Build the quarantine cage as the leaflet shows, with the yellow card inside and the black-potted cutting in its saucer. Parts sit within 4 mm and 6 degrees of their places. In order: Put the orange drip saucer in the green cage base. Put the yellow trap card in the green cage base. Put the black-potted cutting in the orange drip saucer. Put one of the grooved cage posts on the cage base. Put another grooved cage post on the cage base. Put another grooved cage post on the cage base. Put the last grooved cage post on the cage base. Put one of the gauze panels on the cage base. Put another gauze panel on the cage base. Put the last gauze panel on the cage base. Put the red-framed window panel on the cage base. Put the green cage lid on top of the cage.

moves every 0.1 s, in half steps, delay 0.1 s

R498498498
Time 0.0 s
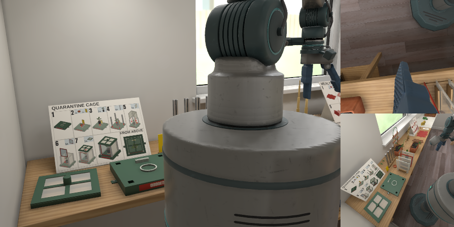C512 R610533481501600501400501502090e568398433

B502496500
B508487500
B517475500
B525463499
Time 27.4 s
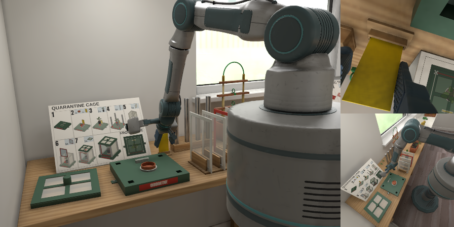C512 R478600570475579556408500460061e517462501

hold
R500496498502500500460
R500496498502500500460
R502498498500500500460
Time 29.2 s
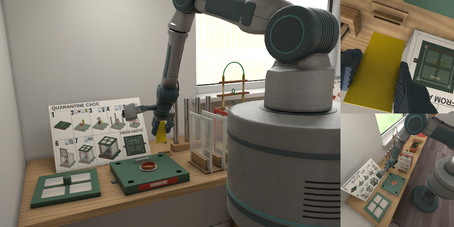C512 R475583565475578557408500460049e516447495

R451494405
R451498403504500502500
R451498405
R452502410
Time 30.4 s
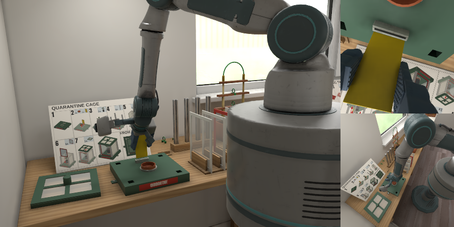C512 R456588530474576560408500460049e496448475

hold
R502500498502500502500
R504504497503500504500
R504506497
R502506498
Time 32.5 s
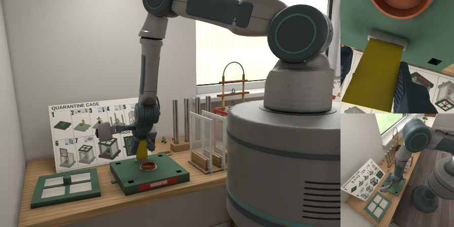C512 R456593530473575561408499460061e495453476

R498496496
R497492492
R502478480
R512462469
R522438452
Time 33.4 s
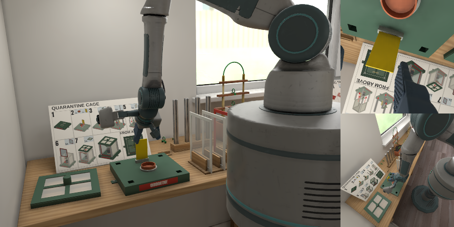C512 R462575518471574561409499458078e498437468

R547392524509486505500
R556400541512486503500
R569412547512486503500
R585436548510490501500
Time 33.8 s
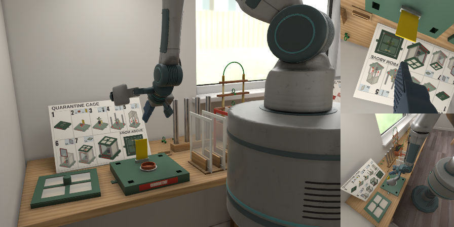C512 R472554523463569562414499449078e512419467

R599460550506494499500
R607482551504498497500
R611492552
R611496548504500498500
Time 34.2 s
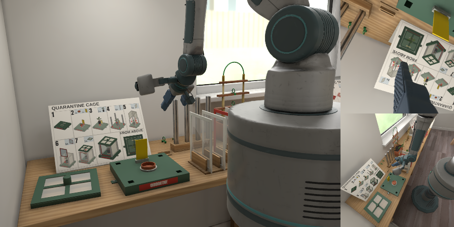C512 R491547534460567563417502445078e529412474

R614496544
R614496540502502498500
R617496536502504498500
R617498530504504500500
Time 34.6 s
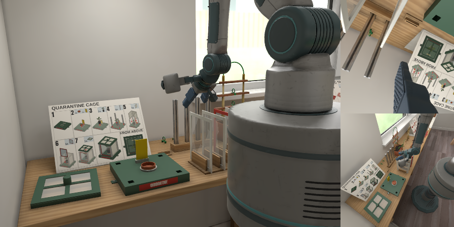C512 R514547543461566564417504445078e545412483

R618498526
R620498521
R621496515504502500500
R622496509504504502500
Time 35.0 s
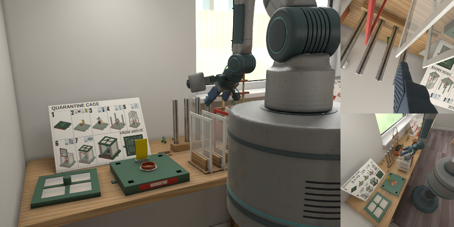C512 R538547549461565566416504446078e563412489

R620498506504504502500
R620500504504504500500
R618508504504502500500
R611526501504498502500
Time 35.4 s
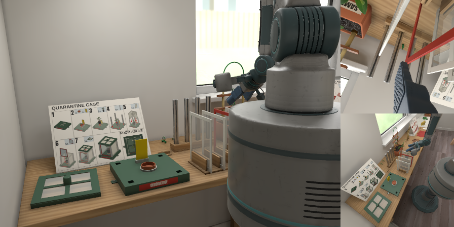C512 R562547551461562568415505447078e583413490

R601548498502492504500
R581574496500488504500
R563592493500484504500
R545606491499482506500
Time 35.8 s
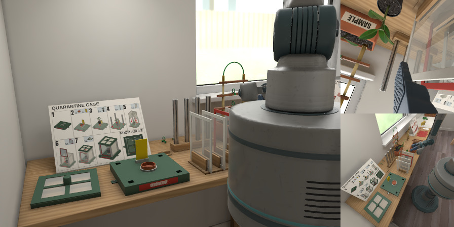C512 R582559551454560566419502441078e604424494

R538610488499482506500
R532608488500480504500
R529602489502480502500
R525584491504484500500
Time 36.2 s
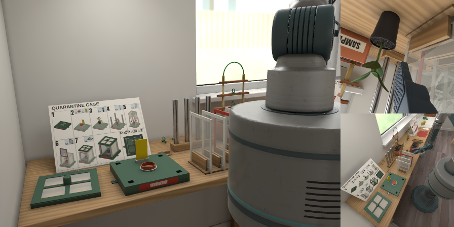C512 R590581549443558558428499430078e620447501

R519562492504488500500
R509532495
R502510498500498498500
R498498498
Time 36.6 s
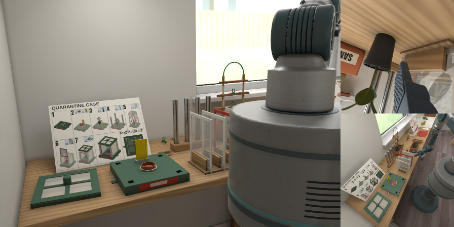C512 R593593548438556555434500425078e627462502

hold
hold
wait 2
R496498500
hold
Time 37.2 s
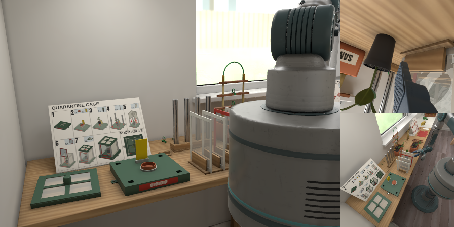C512 R593593548439557555434501425078e627462502

hold
hold
R476510519
R451522540
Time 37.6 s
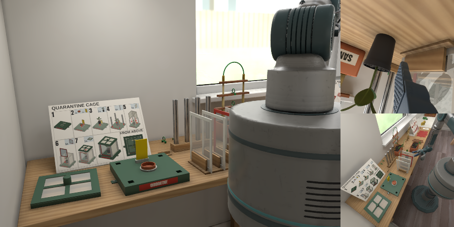C512 R593593549439557555434501425078e627462502

R433530556
R437526559
R454518547
R474508533
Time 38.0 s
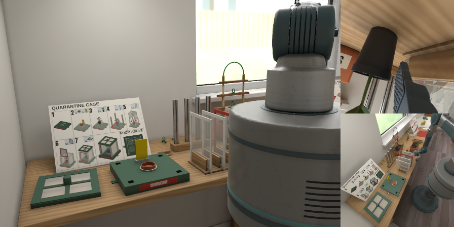C512 R581599560438557554434500425078e616468510

R492500515
hold
hold
R498498498500500500460
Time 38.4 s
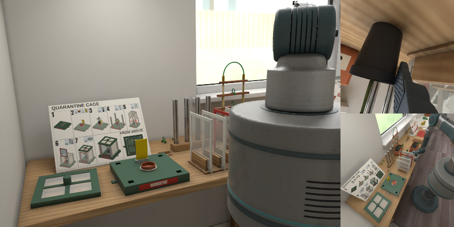C512 R579599563438557555434501425078e612469512

R498498498500500500460
R498498498500500500460
R498496498500500500460
R498496498500500500490
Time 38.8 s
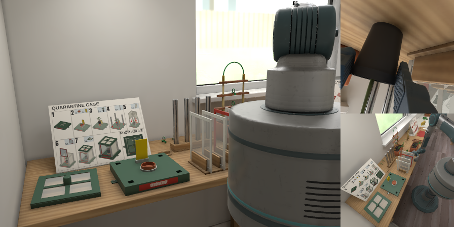C512 R579600563438557555434500425058e612469512

R498496498500500500490
R498498498500500500490
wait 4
R498464500
R498430500
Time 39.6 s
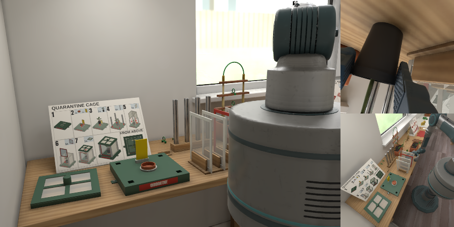C512 R579599563438557554434500425057e613470512

R498396498
R497384496
R498376498
R496376500
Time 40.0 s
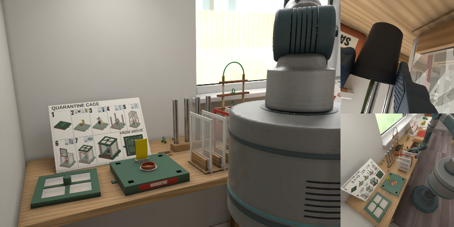C512 R579582563439557555434500425057e611452508

R492378499
R486378496
R471384490502498500500
R453390486502496500500
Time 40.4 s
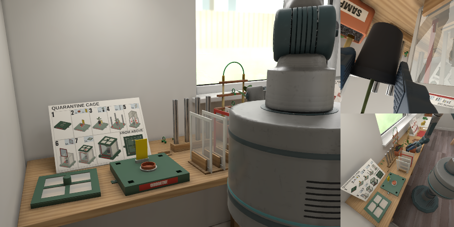C512 R578558562439557554434500425057e606431499

R430406481500494500500
R412422477500492502500
R394448473500490502500
R387466470502490502500
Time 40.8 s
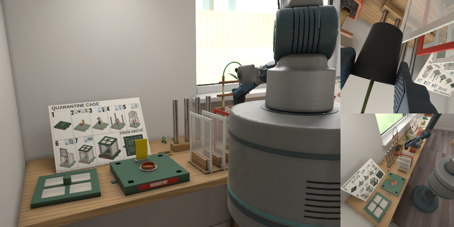C512 R565539559437557553436500423057e595414489

R383482470502490500500
R383490468502488500500
R383498464500488500500
R386498460500490502500
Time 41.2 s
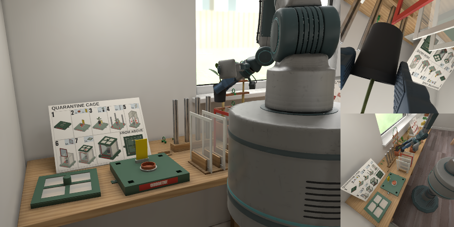C512 R542534553434557548441501419057e581409486

R387496454500490502500
R389496448500490502500
R394498441500488500500
R397498435502488502500
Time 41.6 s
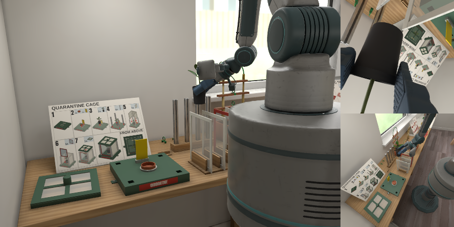C512 R519534544431557544447500415057e567408485

R402496428502490502500
R404496424500490502500
R407496422500488500500
R409498423500488500500
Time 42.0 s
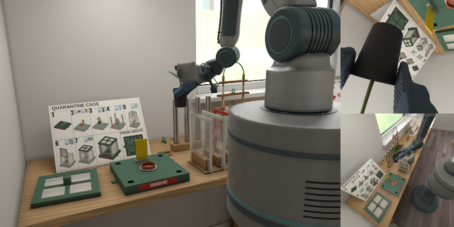C512 R498534530428557539452500412057e553406481

R411504423500488502500
R411514423500490502500
R418538428500490502500
R429560437500492500500
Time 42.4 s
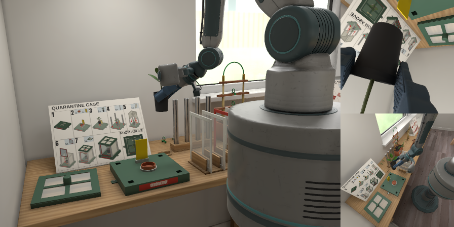C512 R480536515425557534459500409057e539407475

R449586454500492502500
R467602470
R488614484
R497614492
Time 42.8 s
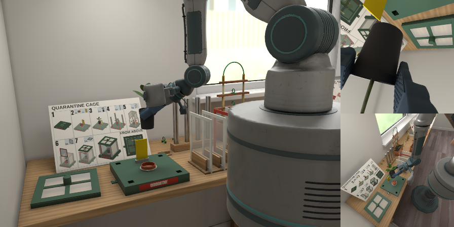C512 R468552505423556530463500407057e522422480

R502612496
R504606498
R504588498
R504562498
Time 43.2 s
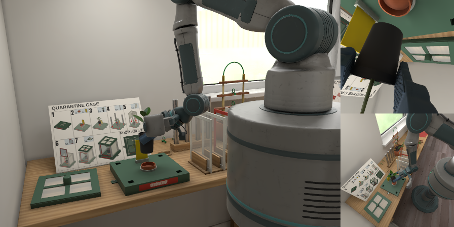C512 R467576504423556530464499407057e512445491

R502530496
R502508496
hold
hold
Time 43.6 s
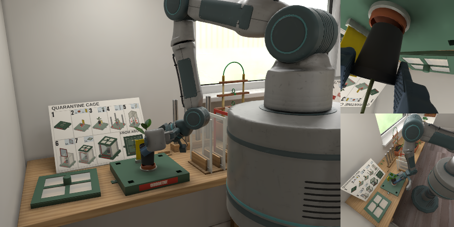C512 R467585504423556530463499407057e510455493

hold
hold
R504496498
hold
R504496498
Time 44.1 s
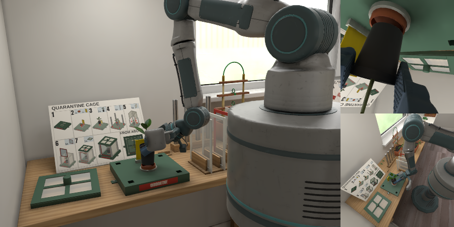C512 R467585504423556530463499407057e510455493

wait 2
R502498498502500498500
R502504500
R502508500504500500500
R502508500502500500500
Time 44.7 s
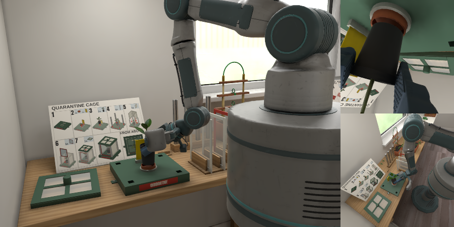C512 R468585504423557530463500407057e510455494

R502508498
R502508496
R502508496
R502506498
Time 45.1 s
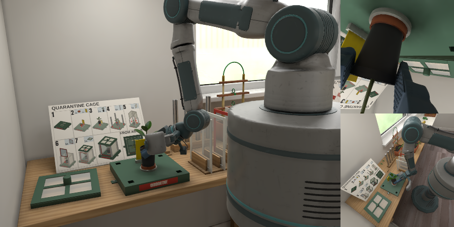C512 R468588505423556531463501407057e510457494

R502508498
R502508498
R502506498
hold
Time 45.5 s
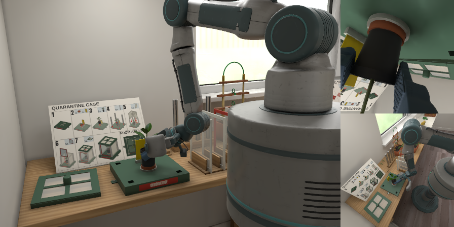C512 R468590505423556531463501407057e509460495

hold
R502498498500500500520
hold
hold
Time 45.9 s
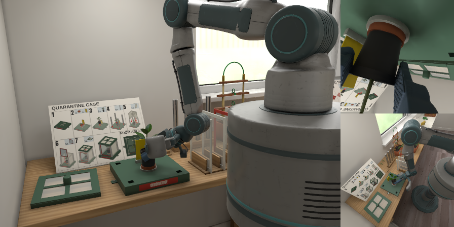C512 R468590505423556531463501407067e509460495

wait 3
R501496494
R503494488
R518488484
R537478480502498500500
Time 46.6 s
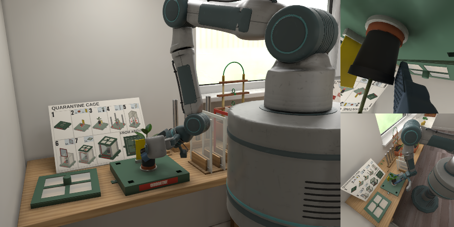C512 R468590504423556531463501407078e509460494

R564466473
R581454465500498500460
R587440464498500496460
R576426469497500488460
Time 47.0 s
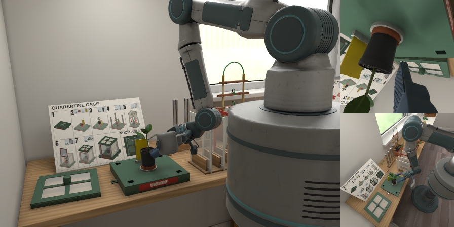C512 R479584499423557530464502407078e515456498

R549418492499500476465
R526418521498500466500
R513434562499506462500
R513454594499516462500
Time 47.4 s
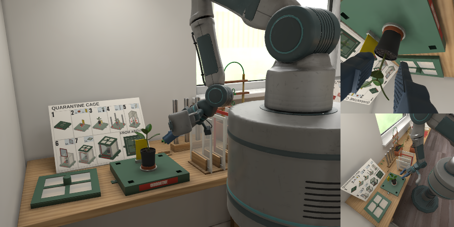C512 R490569498432567530465506407033e525433492

R515466613496522465500
R515468613492526467500
R513466608490528469500
R512468604489528473500
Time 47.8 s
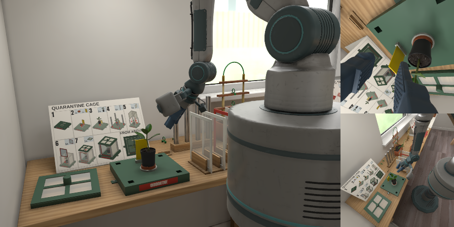C512 R492562518454582535455513411033e532416481

R509472590489528476500
R509476578488526482500
R508476569488524484500
R511474578486526484500
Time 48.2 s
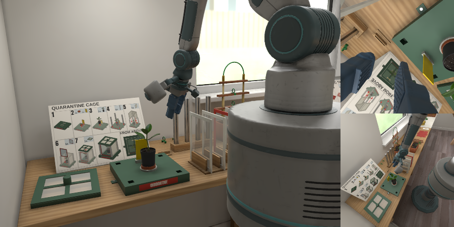C512 R494557537475591534442514420033e533413479

R514470588484530486500
R513470592481534488500
R511472590479534489500
R510472588477532491500
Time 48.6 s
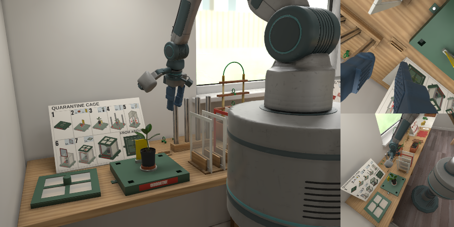C512 R495552554490596526428511432033e534417484

R508472588477532493500
R508472588478530495500
R508472586480530498500
R507476573484524500500
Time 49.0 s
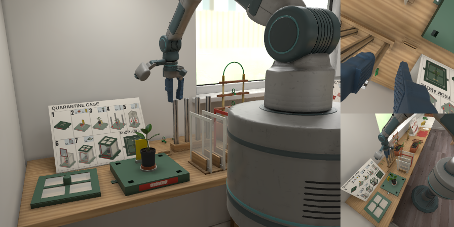C512 R497547572500599510414505448033e534430495

R506480553488518503500
R503488527
hold
hold
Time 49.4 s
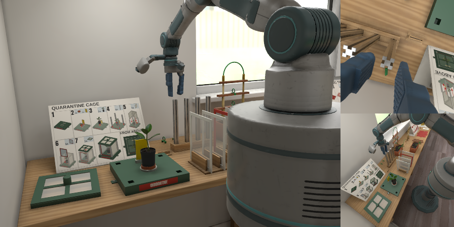C512 R497544584500600501408500460033e534442503

hold
hold
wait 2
R504498497
hold
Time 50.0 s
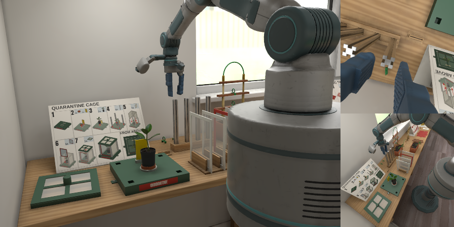C512 R497544584500600501408500460033e534442503

hold
hold
R502518496
R502538496
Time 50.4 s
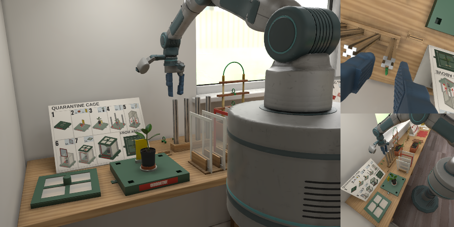C512 R497544584500600501408500460033e535442503

R504552497
R504548498
R508534499
R510518501
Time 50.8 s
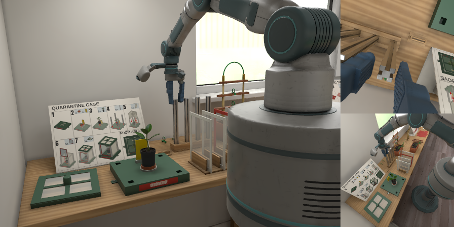C512 R498554584500600501408500460033e534447505

R510504499
hold
R502496498
hold
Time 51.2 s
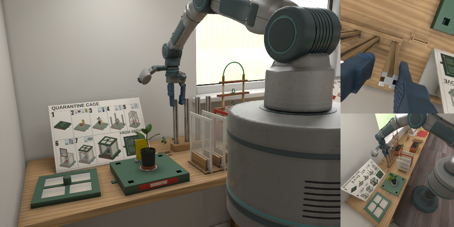C512 R499556584500600501408500460033e534448506

R502496498500500500467
hold
hold
hold
